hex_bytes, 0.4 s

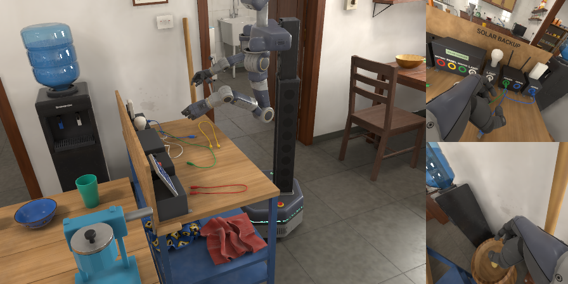R -163 683 2163, -57 61 -55, -70 0 71, 15, tips 15 25 124, 15 67 125, 7 44 74, -10 40 66, -22 39 60. L -173 664 1621, -57 57 59, 72 0 70, 12, tips 17 -28 107, 18 -67 107, 6 -43 74, -10 -40 66, -22 -40 59. Base. Camera 815, -3 46 89, 100 6 0

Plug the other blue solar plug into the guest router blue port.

7FE8017FD800800800D858008008008008008008008008008008008008008008008028047FF800800800DDC8008008008008008008008008008008008008008008007E081F8AF
